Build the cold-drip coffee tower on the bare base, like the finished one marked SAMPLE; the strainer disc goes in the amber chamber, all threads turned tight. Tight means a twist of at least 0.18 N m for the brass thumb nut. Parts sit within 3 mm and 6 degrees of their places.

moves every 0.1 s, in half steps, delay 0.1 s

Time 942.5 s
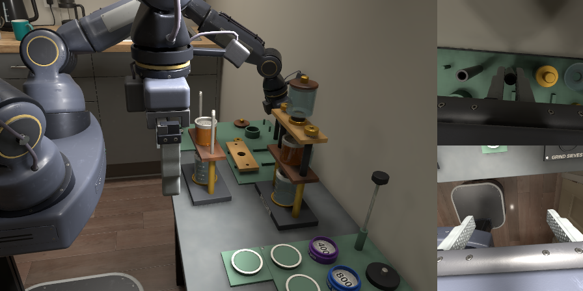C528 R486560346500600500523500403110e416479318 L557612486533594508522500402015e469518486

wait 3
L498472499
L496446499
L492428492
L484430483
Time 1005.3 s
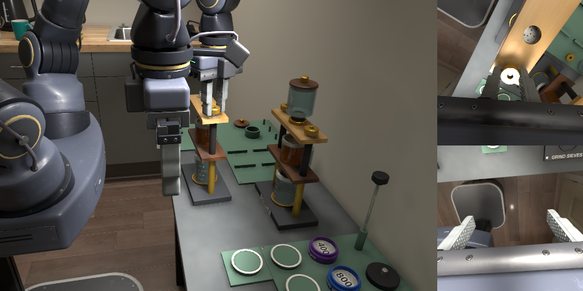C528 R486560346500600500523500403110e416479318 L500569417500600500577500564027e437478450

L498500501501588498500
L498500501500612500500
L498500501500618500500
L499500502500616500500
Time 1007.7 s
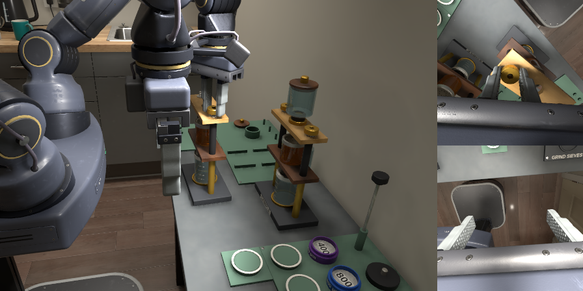C528 R486560346500600500523500403110e416479318 L500569417500600500436500577027e456496481

L498500499500616500500
L498500499500616500500e522532519
L498500501500618500500
L498500501500618500500
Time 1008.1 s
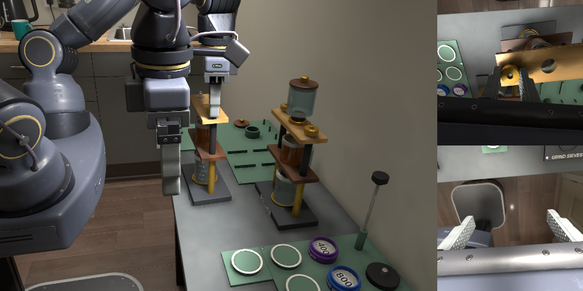C528 R486560346500600500523500403110e416479318 L500569417500600500513500599027e460502484

L498500501500608500500
L498500501500570500500
L498500501500530500500
hold
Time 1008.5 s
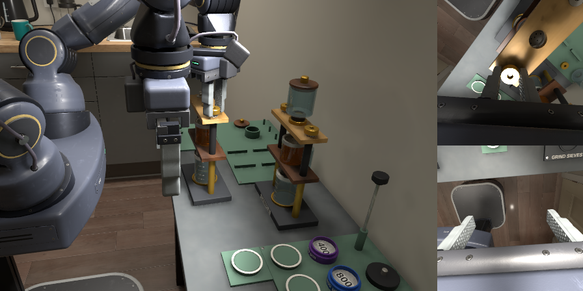C528 R486560346500600500523500403110e416479318 L500569417500600500568500573027e462505486

hold
L498500501500500500510
L498500501500500500509
hold
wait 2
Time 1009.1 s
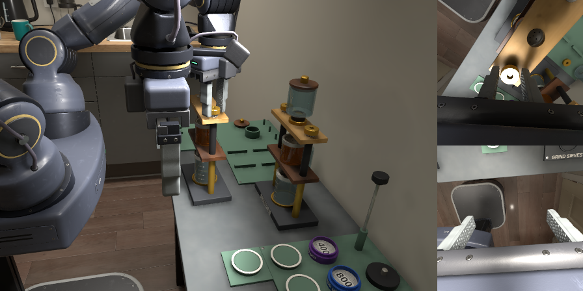C528 R486560346500600500523500403110e416479318 L500569417500600500569500572036e462505486

hold
L498498501500492500500
L498498501500454500500
L498498501500412500500e492484492
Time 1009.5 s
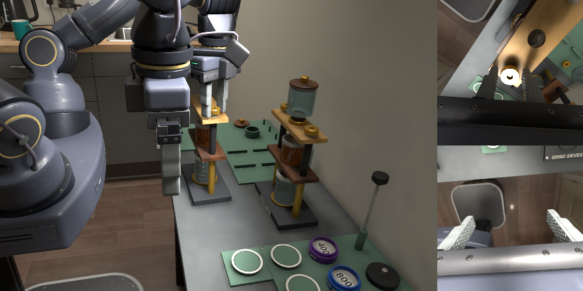C528 R486560346500600500523500403110e416479318 L500569417500600500553500585036e461504485

L498498499500388500500
L498500501500384500500
L498498501500382500500
L498498501500384500500
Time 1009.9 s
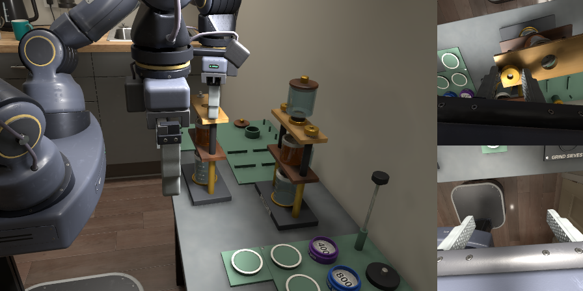C528 R486560346500600500523500403110e416479318 L500569417500600500474500597036e458499482

L498498499500382500500e483476485
L498498501500384500500
L498498501501382498500
L498498501501384498500
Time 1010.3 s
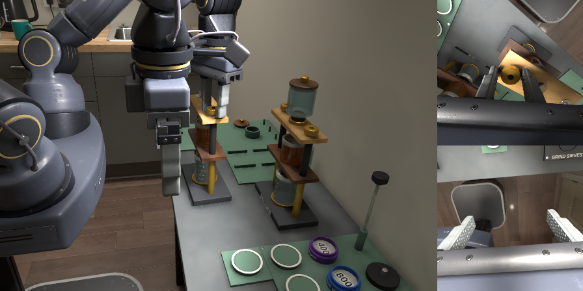C528 R486560346500600500523500403110e416479318 L500569417500600500417500555036e455494479

L498498501500384500500
L498498501498384499500e486482484
L498498501500384500500
L498500501500382500500
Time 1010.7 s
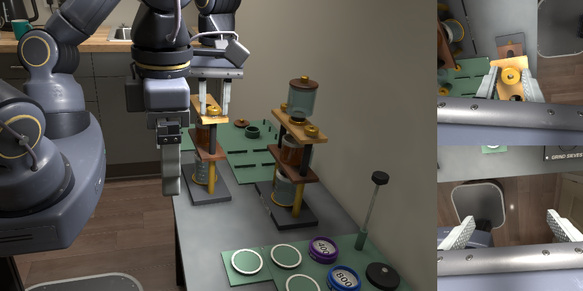C528 R486560346500600500523500403110e416479318 L500569417500600500403500476036e451489475

L498498499500384500500
L498498501500384500500
L498498501500386500500
L498500501500384500500
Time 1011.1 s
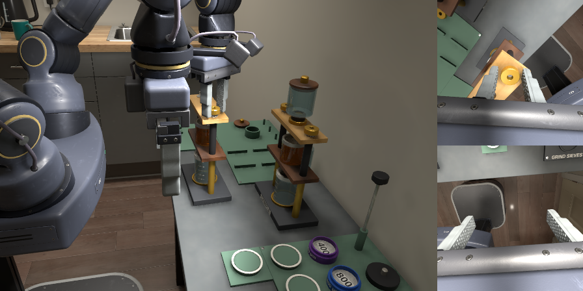C528 R486560346500600500523500403110e416479318 L500569417500600500451500413036e448485469

L498498501500382500500
L498498501501382498500e485488479
L498498501501382498500
L498500501498382499500
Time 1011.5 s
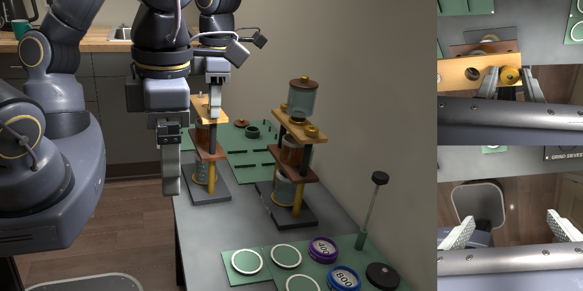C528 R486560346500600500523500403110e416479318 L500569417500600501531501405036e444482465

L498498501498384499500
L498498501500384500500
L498498501500384500500
L498498501500384500500
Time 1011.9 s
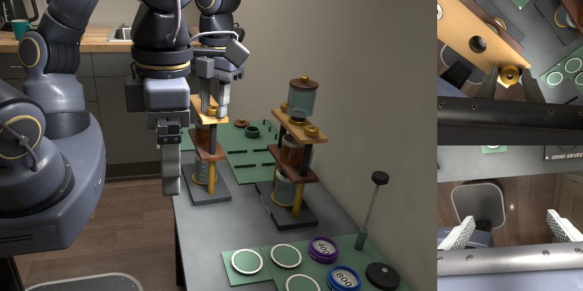C528 R486560346500600500523500403110e416479318 L500569417500600500595500468036e441480459

L498498501500382500500
L498500501500384500500
L498500501501384498500
L498498501501392498500e488494476
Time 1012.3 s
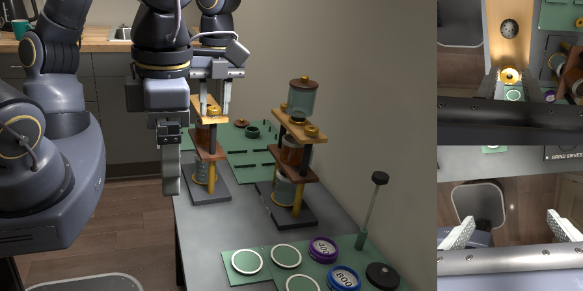C528 R486560346500600500523500403110e416479318 L500569417500600500588500547036e438478452

L498498501500428500500
hold
L498500501500496500500
hold
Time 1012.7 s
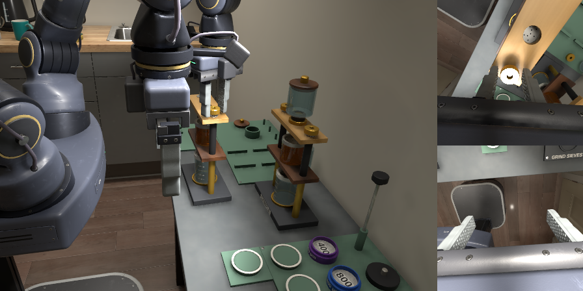C528 R486560346500600500523500403110e416479318 L500569417500600500576500565036e437478451

hold
L498498501500500500486
hold
hold
hold
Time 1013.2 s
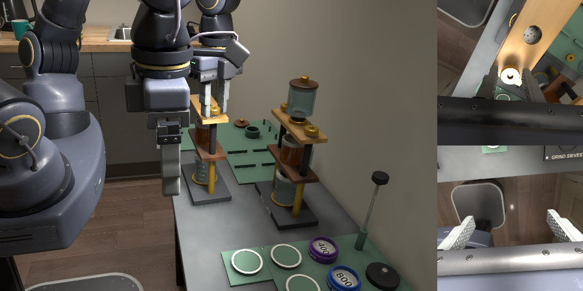C528 R486560346500600500523500403110e416479318 L500569417500600500576500565027e437478451

hold
hold
L498498501500508500494
L498498501500546500500
L498500501498588499500
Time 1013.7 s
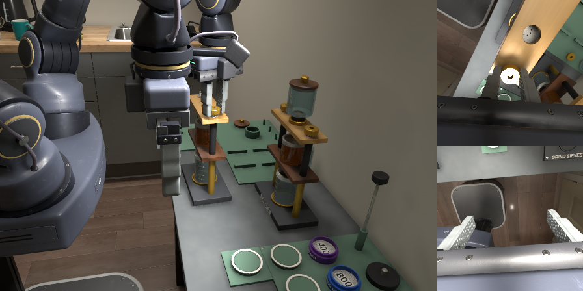C528 R486560346500600500523500403110e416479318 L500569417500600500588500548026e438478451

L498500501498612499500
L498500501500616500500
L499500502500616500500
L499500502500618500500
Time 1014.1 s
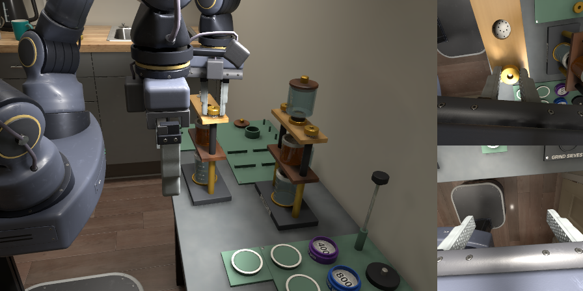C528 R486560346500600500523500403110e416479318 L500569417500600500598500479026e440479457

L499500502500618500500
L499500502500618500500
L499500502500616500500
L499500502500618500500e520516533
